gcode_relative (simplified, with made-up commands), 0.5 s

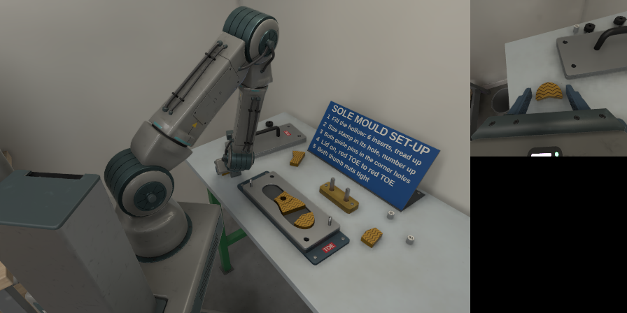R 468 -77 30, 64 35 -69, 47 -88 -1, 69. Base. Camera -366 -315 711, 78 20 -59, 18 -98 -9

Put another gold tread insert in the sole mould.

G91 G1 X0.2 Y0.8 Z-3.7 A0.0 B0.0 C0.0 S50.3
